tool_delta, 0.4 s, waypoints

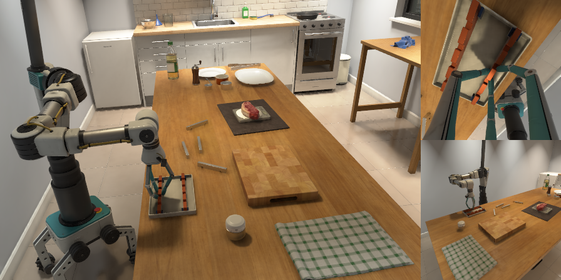R -221 758 1019, 4 100 0, -99 4 -10, 21, tips 0 -8 200, 18 11 198, -18 11 198. Base. Camera 783, -2 47 88, 100 4 0

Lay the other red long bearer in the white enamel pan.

R500500500500500500523t500492497i512507500m488507500 B500500500
